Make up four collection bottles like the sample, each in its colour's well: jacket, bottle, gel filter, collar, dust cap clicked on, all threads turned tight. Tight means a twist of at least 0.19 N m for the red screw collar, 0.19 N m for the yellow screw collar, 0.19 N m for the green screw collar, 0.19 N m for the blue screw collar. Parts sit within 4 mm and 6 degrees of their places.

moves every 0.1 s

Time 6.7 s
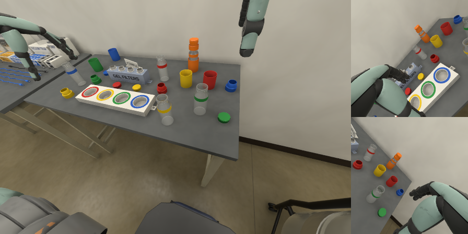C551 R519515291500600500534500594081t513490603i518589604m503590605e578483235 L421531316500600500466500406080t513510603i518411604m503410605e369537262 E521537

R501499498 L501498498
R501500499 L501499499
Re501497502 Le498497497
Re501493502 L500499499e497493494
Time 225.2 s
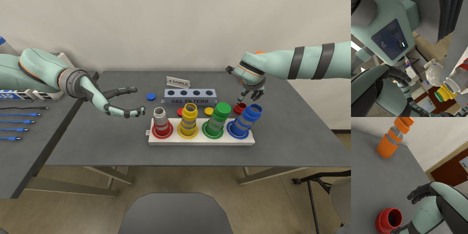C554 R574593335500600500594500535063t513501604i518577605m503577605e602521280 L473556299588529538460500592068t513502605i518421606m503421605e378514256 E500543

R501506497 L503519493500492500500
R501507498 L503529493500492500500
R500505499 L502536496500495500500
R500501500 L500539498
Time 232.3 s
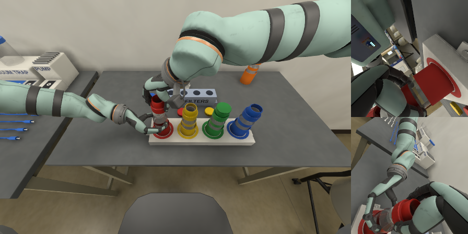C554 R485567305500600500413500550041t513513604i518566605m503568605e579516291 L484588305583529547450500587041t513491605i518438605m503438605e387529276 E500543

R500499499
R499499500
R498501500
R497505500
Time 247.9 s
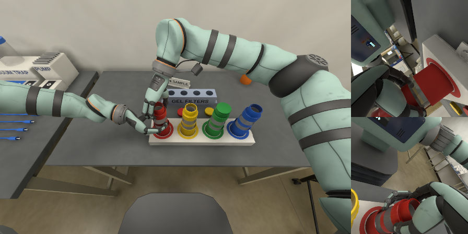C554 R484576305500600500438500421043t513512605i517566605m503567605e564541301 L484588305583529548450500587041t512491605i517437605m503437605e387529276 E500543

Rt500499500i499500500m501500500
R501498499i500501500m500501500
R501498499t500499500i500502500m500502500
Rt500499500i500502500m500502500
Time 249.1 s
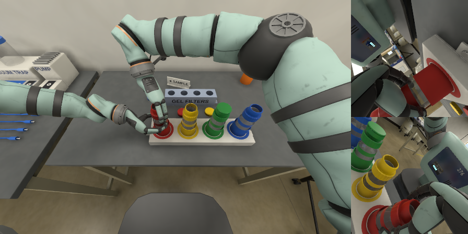C554 R484576306499600500553500415059t513504605i518575605m504575605e536524295 L484589305583529547450500587041t513491605i517437605m503437605e387529276 E500543

R501498499501445500500
R501498500501445500500
R501498499501445500500e487480486
R501499499501445500500
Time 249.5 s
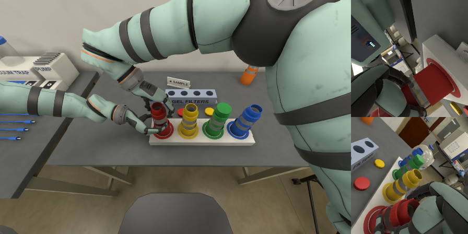C554 R484576307500600500599500483058t513504605i518575605m504575605e527513287 L485589305583529547450500587041t513491605i517437605m503437605e387530277 E500543

R500499499501445500500
R500498499500445500500e512486497
R500498499500446500500
R501498499500446500500
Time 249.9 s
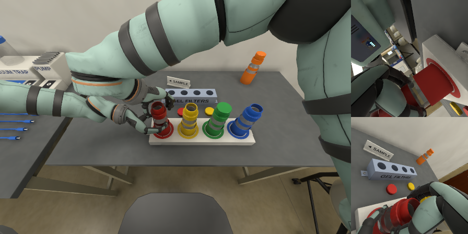C554 R484575306500600500578500563058t513504605i518575605m504575605e533505285 L485588305583529547450500587041t512491605i517437605m503437605e387529276 E500543

R501498498500446500500
R500499498500446501500
R500499498500447501500
R501499498500447501500e548509511
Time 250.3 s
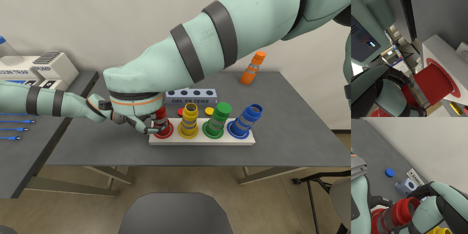C554 R483576306500600500505500600058t513504605i518575605m504575605e548502287 L484588305583529547450500587041t512491605i517437605m503437605e387529276 E500543

R501498498499448501500t500502500i500497500m500497500
R502498499500455500500t500504500i500495500m500495500
R502499499500466500500t500504500i500495500m500495500
R501499499499482501500t500504500i500495500m500495500
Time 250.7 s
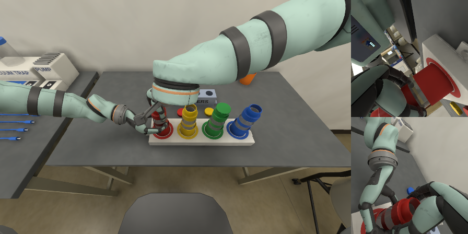C554 R483576306501600500446500584050t513508605i518570605m504570606e566508290 L484589305583529547450500587041t513491605i517437605m503437605e386529276 E500543

R501499500499495501500t500504500i500495500m500495500
Rt500504500i500495500m500499500
Rt500504500i500501500
Ri499497500m500498500
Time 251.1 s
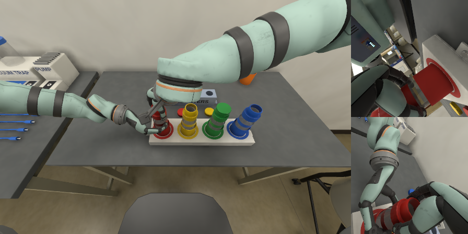C554 R484576306500600500445500583046t513511605i518569605m504569606e568509290 L484589305583529547450500587041t512491605i517437605m503437605e387529277 E500543

Rt500513499i499490499m500493499
R501499499500503500500t501523495i499483497m500490497
R500499499500518500500t502526493i500482496m500490497
R500499499500534500500t502528493i500481496m500488497
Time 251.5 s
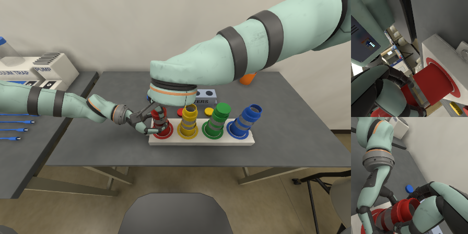C554 R483576306500600499462500592042t512512604i518566605m503567605e565507290 L484589305583529547450500587041t512491605i517437605m503437605e386529276 E500543

R499499499500544500500i499481496
R500499499500550499500t503527493
R501499499501552499500
R501499499501552499500
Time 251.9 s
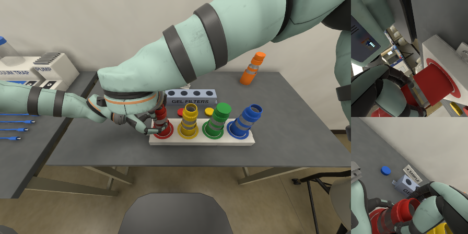C554 R483576306500600500535500594042t513512604i518566605m503567605e546503287 L484589305583529547451500587041t512491605i517437605m503437605e387529277 E500543

R502499499500552500500
R502499499500553500500e467511497
R502499499500552500500
R502499498500552500500
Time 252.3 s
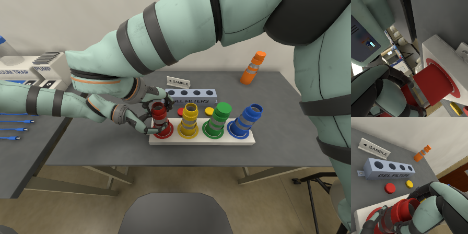C554 R484576306500600500592500540042t513512605i518566605m503567605e532505285 L484588305583529547450500587041t512491605i517437605m503437605e387529276 E500543

R502499498500552500500
R501499498500551500500
R501499498500551500500e495523510
R502499498500551500500
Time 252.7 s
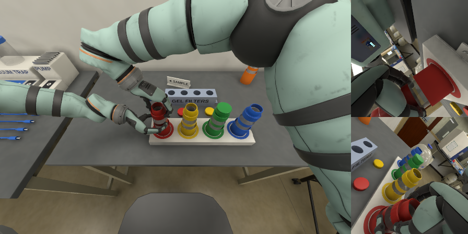C554 R484576306500600500592500461042t514512605i518566605m503566605e526513287 L484588305583529547450500587041t512491605i517437605m503437605e387529276 E500543

R502500499500551501500
R502499499500549501500
R502499498500542500500
R502499498500533500500t501521496i499486498m501492499
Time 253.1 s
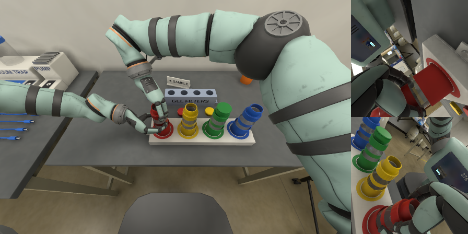C554 R484576306501600500546500411042t514512605i518566605m503566605e534523294 L484588305583529547450500587041t512491605i517437605m503437605e387529276 E500543

R501498498500518500500t500507500i500495500m500497500
Rt500499500i500501500m500501500
R501498498i500501500
R501498498500500501500t501499500i500502500m500502500
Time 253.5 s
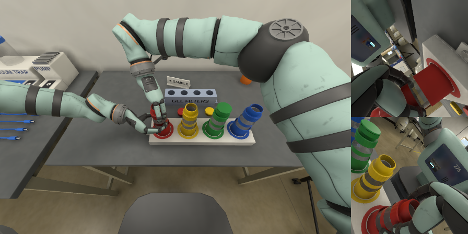C554 R484575306500600500537500407046t513509605i518567605m503568605e537526296 L484588305583529547450500587041t512491605i517437605m503437605e387529276 E500543

Rt501499500i500502500m500503500
R502499499t500494500i500506500m500506500
Rt499493500i500507500m500507500
Rt499495500i500505500m500504500
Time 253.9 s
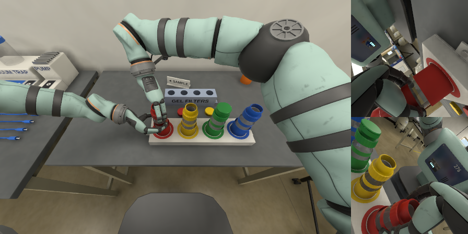C554 R484575306500600500537500407058t513504605i518574605m503574605e538526296 L484588305583529547450500587041t512491605i517437605m503437605e387529276 E500543

Rt499499500
hold
R502498499500494500500
R501499499501477500500
R500500499501462500500
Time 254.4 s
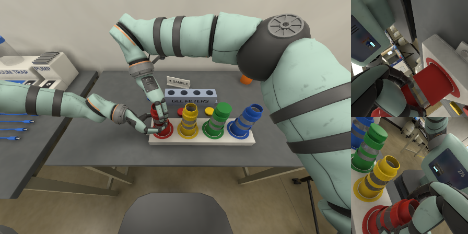C554 R484576306500600500552500414059t513503605i518575605m503575605e534523294 L484588305583529547450500587041t512491605i517437605m503437605e386529276 E500543

R500499499500454500500
R501499499500450500500
R501499499500449500500
R501498499500448500500
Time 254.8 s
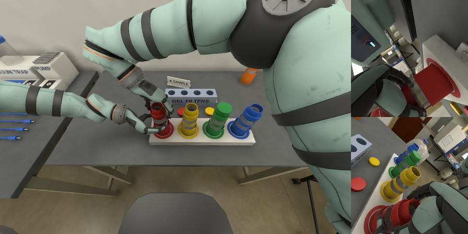C554 R484576306500600500596500472059t513503605i518575605m503575605e526513287 L485588305583529547450500587041t512491605i517437605m503437605e387529276 E500543

R501498499500448501500e507484495
R500498499500449501500
R500499499501449501500
R500499498501449500500
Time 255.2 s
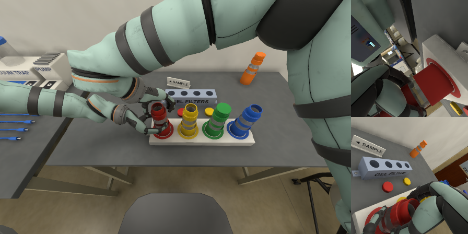C554 R484577307500600500587500550059t513503605i518575605m503575605e532506285 L485589305583529547450500587041t512491605i517437605m503437605e387529277 E500543

R500498498500449500500
R501498498499449500500e535496507
R501498498500450501500
R501499499500450501500
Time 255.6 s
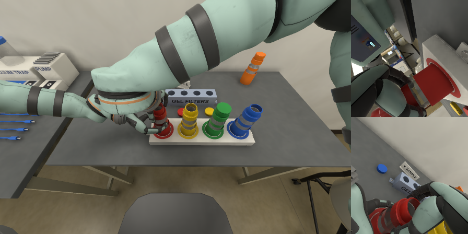C554 R483576306500600500525500597059t513503605i518575605m503575605e546503287 L484589305583529547450500587041t512491605i517437605m503437605e387529277 E500543

R501499498500449500500
R501498498500453501500t500503500i500496500m500496500
R501498499499461501500m500495500
R502499500499472500500t500503500i500495500m500495500
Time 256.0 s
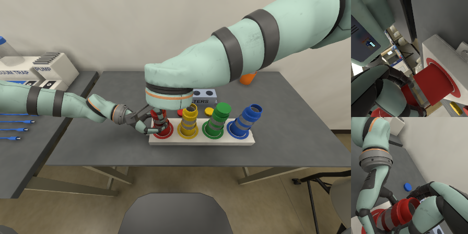C554 R483576306500600500455500589054t513505605i518572605m503572605e564507290 L484589305583529547450500587041t512491605i517437605m503437605e387529276 E500543

R501499499500487501500t500503500i500495500m500495500
R500499499500497501500t500503500i500495500m500495500
Rt500503500i500495500m500499500
Rt500503500i499500500
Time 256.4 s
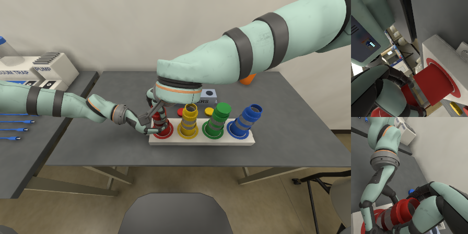C554 R483576306500600500444500583047t513508605i518567606m503568606e568508290 L484589305583529547450500587041t512491605i517437605m503437605e387529276 E500543

Rt500503500
Rt500506499i500494499m501496499
R501499499500507500500t501516498i500486498m501492498
R501499500500523500500t502525495i500480496m500489497
